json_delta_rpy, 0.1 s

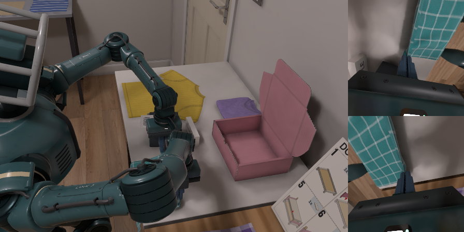R 433 -107 42, -1 -1 -100, 100 -1 0, 2. L 430 94 50, -1 0 -100, -100 0 1, 2. Base. Camera 249 -710 830, 20 76 -61, 97 -23 3

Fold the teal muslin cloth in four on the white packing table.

{"right": {"position": {"x": 8.5, "y": -0.3, "z": -1.4}, "grip": 0.00}, "left": {"position": {"x": 9.7, "y": -0.1, "z": -0.4}, "grip": 0.00}}
